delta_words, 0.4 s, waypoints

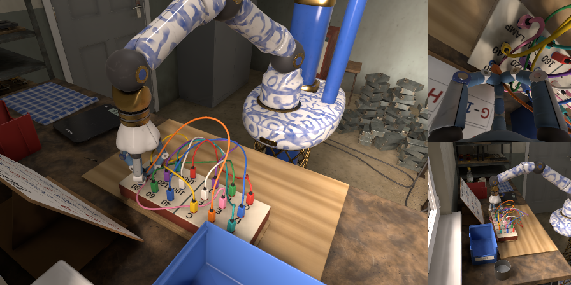R -148 434 477, 1 100 0, 90 0 -44, 1, tips 0 -6 131, 9 4 133, -8 4 132. Base. Camera 521, 2 58 82, 100 -3 0

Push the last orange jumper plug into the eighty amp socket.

R left 13 up 2 away 9 tipaway 0 close 1t500504498i489496493m511495492 B500500500
